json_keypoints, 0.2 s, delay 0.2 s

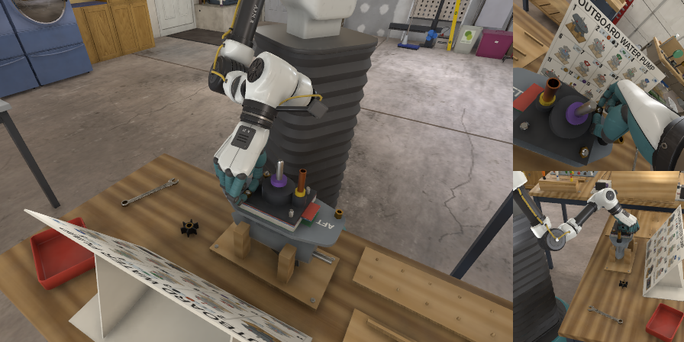R 428 -447 192, 0 1 -100, 53 -85 0, 7, tips 18 31 106, 18 62 107, 7 43 74, -10 40 66, -22 39 60. Base. Camera 797 -609 562, -71 35 -61, 44 90 1
{"arm": {"points": [428.0, -447.9, 312.4, 421.2, -435.8, 192.4, 435.4, -458.4, 192.3], "thumb": [17.7, 31.2, 106.3], "index": [18.0, 62.2, 107.5], "middle": [6.5, 43.4, 74.2], "ring": [-9.7, 39.8, 66.0], "little": [-21.5, 39.4, 59.7]}, "base": [0.0, 0.0, 0.000]}

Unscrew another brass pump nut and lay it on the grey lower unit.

{"arm": {"points": [428.7, -448.1, 312.2, 423.5, -439.0, 192.2, 434.4, -456.4, 192.2], "thumb": [18.6, 35.7, 104.6], "index": [19.2, 56.0, 105.9], "middle": [6.6, 43.4, 73.2], "ring": [-9.7, 40.8, 65.0], "little": [-21.5, 39.4, 58.7]}}
